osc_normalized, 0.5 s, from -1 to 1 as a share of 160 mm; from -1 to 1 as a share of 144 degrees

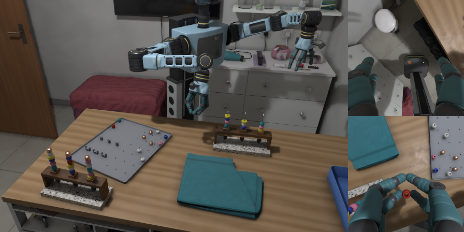R 432 -395 1023, 13 -36 -92, -94 -34 0, 0, tips 19 -6 130, 19 7 130, -19 15 131, -19 -14 131. L 562 184 1139, 0 0 -100, 0 -100 0, 112, tips 19 66 131, 19 -66 131, -19 -66 131, -19 66 131. Base. Camera 1225 -1138 1657, -67 53 -52, 62 78 0

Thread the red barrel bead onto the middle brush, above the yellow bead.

[0.651, 0.531, 0.280, -0.025, -0.022, 0.154, 1.00, 0.000, 0.009, 0.006, 0.000, 0.000, 0.000, 0.000, 0.000, 0.000, 0.000, 0.000, 0.000, -0.001, 0.002, 0.000, 0.000, 0.000, 0.000, -1.00, 0.000, 0.000, 0.000, 0.000, 0.000, 0.000, 0.000, 0.000, 0.000, 0.000, 0.000, 0.000, 0.000, 0.000, 0.000]
